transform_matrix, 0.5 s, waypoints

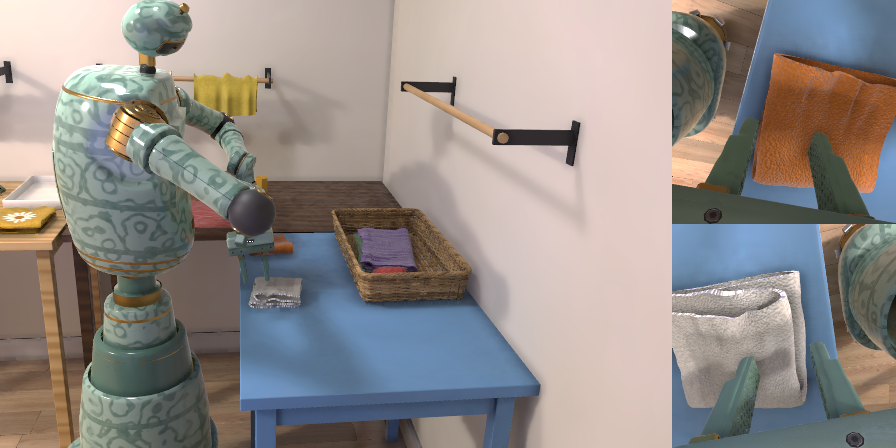R 309 -131 58, 14 1 -99, -99 1 -14, 42. L 310 203 57, 14 0 -99, 99 8 14, 41. Base. Camera 246 -1609 715, 16 93 -33, 99 -16 4
right matrix: -0.013 -0.990 0.137 0.309 -1.000 0.014 0.006 -0.131 -0.008 -0.137 -0.991 0.058; gripper: 0.042
left matrix: -0.075 0.988 0.136 0.310 0.997 0.076 0.000 0.203 -0.011 0.135 -0.991 0.057; gripper: 0.041
base: 0.000 0.000 0.000

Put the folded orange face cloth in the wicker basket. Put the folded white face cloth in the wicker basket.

right matrix: -0.093 -0.979 0.183 0.312 -0.996 0.094 -0.001 -0.129 -0.017 -0.182 -0.983 0.025; gripper: 0.045
left matrix: -0.092 0.979 0.180 0.311 0.996 0.093 0.006 0.195 -0.011 0.180 -0.984 0.024
